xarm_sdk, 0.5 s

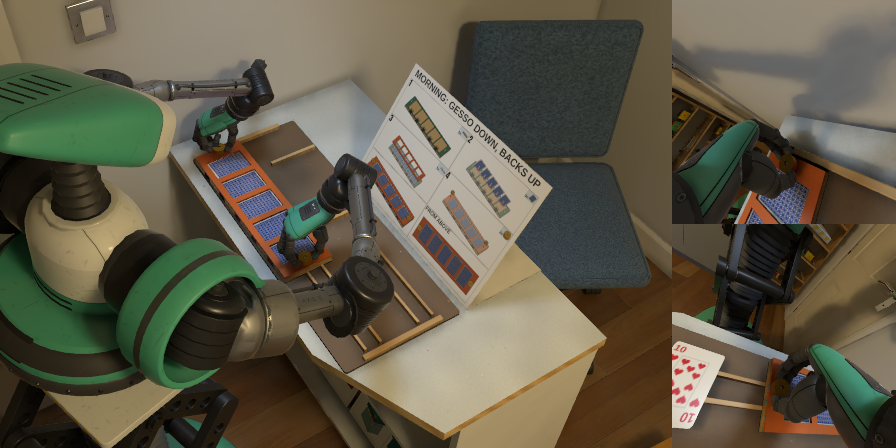R 435 -15 824, 1 0 -100, -83 56 -1, 22, tips 15 28 124, 24 64 125, 6 65 125, -10 41 65, -21 39 59. L 543 347 825, 1 0 -100, 56 -83 0, 23, tips 14 -28 124, 24 -65 126, 6 -66 125, -10 -40 66, -21 -39 60. Base. Camera -325 -750 2099, 51 44 -74, 66 -75 1
right.set_servo_cartesian([435.3, -15.2, 824.2, -179.7, 0.1, -124.0])
right.set_gripper_position(193)
right.move_thumb(15.1, 27.6, 124.3)
right.move_index(23.8, 64.0, 125.1)
right.move_middle(6.3, 64.7, 124.8)
right.move_ring(-9.9, 40.8, 65.4)
right.move_little(-21.0, 39.1, 59.2)
left.set_servo_cartesian([542.6, 347.4, 824.7, 179.9, -0.6, 34.0])
left.set_gripper_position(201)
left.move_thumb(14.2, -27.8, 124.4)
left.move_index(24.2, -64.6, 125.6)
left.move_middle(6.1, -66.4, 124.8)
left.move_ring(-9.9, -40.0, 65.6)
left.move_little(-21.4, -38.9, 59.7)
base.move(0.0, 0.0, 0.0)

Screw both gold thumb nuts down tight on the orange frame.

right.set_servo_cartesian([435.3, -15.4, 817.4, -179.7, 0.1, -124.0])
right.set_gripper_position(30)
right.move_thumb(19.1, 62.6, 109.3)
right.move_index(21.8, 48.1, 119.1)
right.move_middle(5.6, 47.8, 117.3)
right.move_ring(-9.8, 40.7, 60.1)
right.move_little(-20.2, 39.3, 54.9)
left.set_servo_cartesian([542.7, 347.4, 817.9, 179.9, -0.6, 34.0])
left.set_gripper_position(44)
left.move_thumb(18.0, -57.3, 113.9)
left.move_index(21.7, -53.2, 121.6)
left.move_middle(5.3, -53.0, 119.6)
left.move_ring(-9.9, -39.9, 60.4)
left.move_little(-20.3, -39.9, 54.4)
base.move(0.1, 0.0, 0.0)
